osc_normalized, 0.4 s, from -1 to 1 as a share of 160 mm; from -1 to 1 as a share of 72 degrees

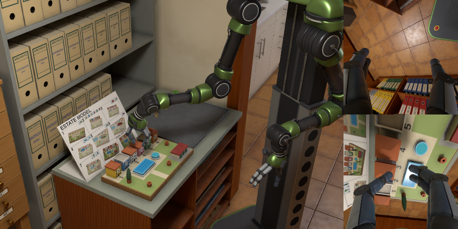R 570 -326 922, -3 1 -100, -75 66 3, 34, tips 0 -26 145, 12 25 146, -12 26 146. L 236 216 923, 43 0 -90, -90 1 -43, 126, tips 0 75 145, 12 -74 147, -12 -74 147. Base. Camera 1261 1211 2095, -42 -74 -52, -87 49 0

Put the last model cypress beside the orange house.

[-0.456, -0.502, 0.000, -0.003, -0.001, -0.228, 0.46, 0.000, 0.000, 0.000, 0.000, 0.000, 0.000, 0.000, 0.000, 0.000, 0.000, 0.000, 0.000, 0.000, 0.000, 0.000, -1.00, 0.000, 0.000, 0.000, 0.000, 0.000, 0.000, 0.000, 0.000, 0.000, 0.000, 0.000, 0.000]
